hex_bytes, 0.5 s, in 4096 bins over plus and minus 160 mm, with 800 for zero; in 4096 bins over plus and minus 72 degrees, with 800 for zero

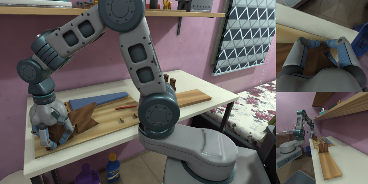R -274 416 434, 0 100 0, -100 0 -4, 23, tips 0 -21 157, 21 0 157, 0 21 157, -22 0 158. Base. Camera 447, 1 45 89, 100 -3 0

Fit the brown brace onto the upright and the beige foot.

8007FB77D800800800F348008047FF7F18007E78007EF7E58158007E9800800800
